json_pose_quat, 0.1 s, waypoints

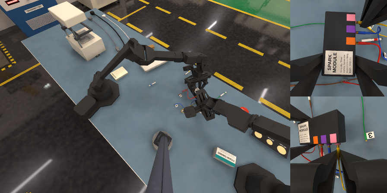R 276 -64 75, 43 24 -87, -49 -74 -45, 4. L 349 -33 71, -24 -34 -91, -83 56 1, 43. Camera -106 35 649, 40 26 -88, 54 -84 0
{"right": {"position": [0.276, -0.064, 0.075], "rotation": [0.190, -0.917, 0.305, -0.172], "gripper": 0.004}, "left": {"position": [0.349, -0.033, 0.071], "rotation": [0.188, 0.462, -0.862, 0.094], "gripper": 0.043}}

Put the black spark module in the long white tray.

{"right": {"rotation": [0.190, -0.917, 0.306, -0.172], "gripper": 0.014}, "left": {"position": [0.348, -0.033, 0.070], "rotation": [0.186, 0.466, -0.860, 0.094], "gripper": 0.039}}
